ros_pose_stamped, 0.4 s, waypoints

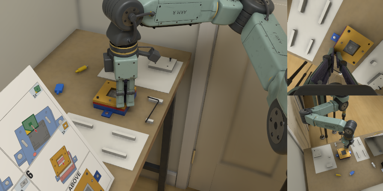R 594 -167 46, 0 0 -100, 28 -96 0, 6. Base. Camera 494 461 594, 6 -76 -64, -99 -10 3
pose: {position: {x: 0.5938, y: -0.1673, z: 0.0460}, orientation: {x: -0.990, y: -0.143, z: 0.001, w: 0.001}}
gripper: {position: 0.0055}
base: {forward: 0.0000, left: 0.0000, turn_left: 0.000}

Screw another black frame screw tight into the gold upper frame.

pose: {position: {x: 0.5951, y: -0.1618, z: 0.0460}, orientation: {x: -0.961, y: 0.276, z: -0.001, w: -0.001}}
gripper: {position: 0.0000}
base: {forward: 0.0000, left: -0.0001, turn_left: 0.000}
